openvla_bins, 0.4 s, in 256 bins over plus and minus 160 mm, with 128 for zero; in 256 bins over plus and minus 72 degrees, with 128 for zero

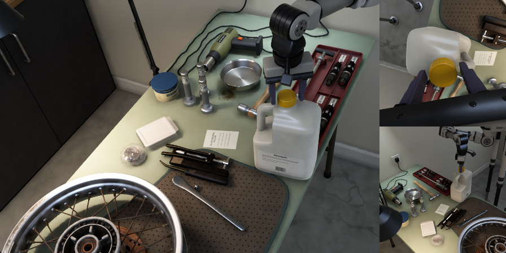R 246 -75 1080, 15 67 73, -99 13 8, 60. Camera 1031, -15 -67 -72

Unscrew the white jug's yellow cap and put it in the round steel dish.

128 128 128 128 129 129 179
